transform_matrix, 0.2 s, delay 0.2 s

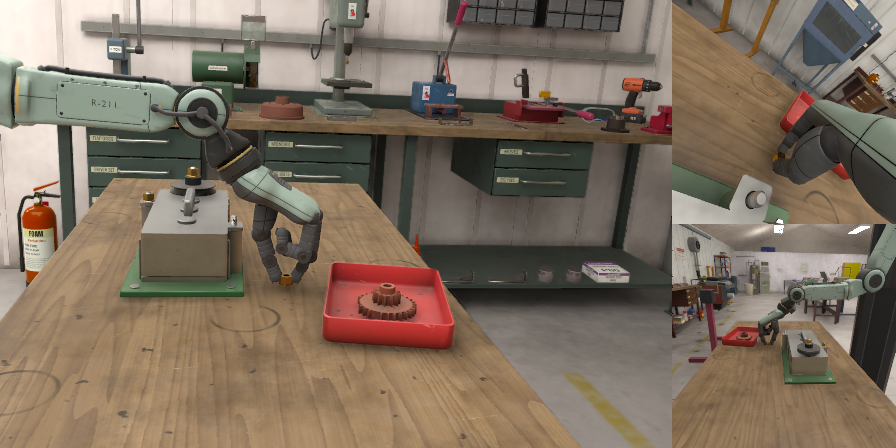R 295 -561 26, 0 0 -100, 21 -98 0, 2, tips 19 41 149, 21 71 151, 8 52 83, -13 49 74. Base. Camera -639 -775 364, 95 15 -26, 17 -98 6
matrix: 0.977 0.214 -0.004 0.295 0.214 -0.977 -0.002 -0.561 -0.004 0.001 -1.000 0.026; gripper: 0.002; thumb: 0.019 0.041 0.149; index: 0.021 0.071 0.151; middle: 0.008 0.052 0.083; ring: -0.013 0.049 0.074
base: 0.000 0.000 0.000

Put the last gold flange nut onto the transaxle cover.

matrix: 0.977 0.214 -0.005 0.295 0.214 -0.977 0.000 -0.561 -0.005 -0.001 -1.000 0.039; gripper: 0.000; thumb: 0.020 0.054 0.144; index: 0.023 0.057 0.146; middle: 0.008 0.053 0.078; ring: -0.013 0.050 0.069
